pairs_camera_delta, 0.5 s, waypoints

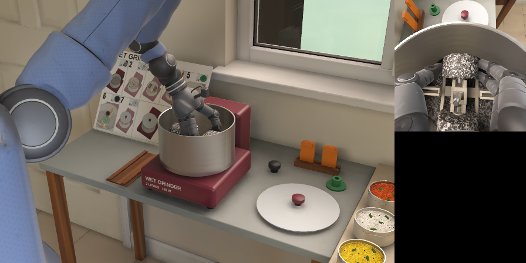R 42 31 1507, 53 82 22, -48 50 -72, 74, tips 0 -49 177, 15 48 178, -15 48 178. Base. Camera 867, -2 -89 -46

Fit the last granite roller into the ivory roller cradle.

position x=-1 y=+0 z=-1 rotation rx=+0.1 ry=+0.0 rz=-0.1 grip=+15 thumb thumb_x=+0 thumb_y=-8 thumb_z=+0 index index_x=+0 index_y=+6 index_z=+0 middle middle_x=+0 middle_y=+7 middle_z=+0 | base forward=+0 left=+0 turn_left=+0.0
